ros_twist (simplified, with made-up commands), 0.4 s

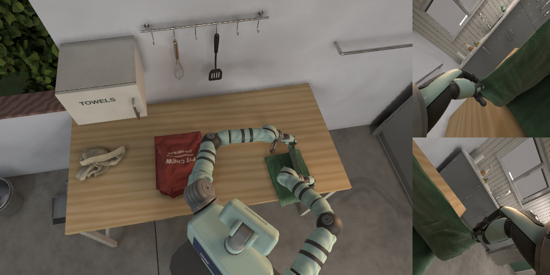R 543 -9 964, 15 -29 -95, 84 -48 27, 0, tips 13 33 105, 19 44 106, 4 31 101. L 643 214 952, 24 -14 -96, -83 48 -28, 0, tips 18 -58 97, 17 -67 105, 5 -27 98. Base. Camera -133 -39 2335, 29 36 -89, 78 -62 0

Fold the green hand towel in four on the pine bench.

right_twist: {linear: {x: -0.066, y: 0.037, z: -0.095}, angular: {x: 0.00, y: 0.00, z: 0.00}}
right_gripper: {position: 0.000}
right_thumb: {thumb_x: 0.000, thumb_y: 0.000, thumb_z: 0.000}
right_index: {index_x: 0.000, index_y: 0.000, index_z: 0.000}
right_middle: {middle_x: 0.000, middle_y: 0.000, middle_z: 0.000}
left_twist: {linear: {x: -0.066, y: 0.038, z: -0.096}, angular: {x: 0.00, y: 0.00, z: 0.00}}
left_gripper: {position: 0.000}
left_thumb: {thumb_x: 0.000, thumb_y: 0.000, thumb_z: 0.000}
left_index: {index_x: 0.000, index_y: 0.000, index_z: 0.000}
left_middle: {middle_x: 0.000, middle_y: 0.000, middle_z: 0.000}
cmd_vel: {linear: {x: 0.000, y: 0.000}, angular: {z: 0.000}}
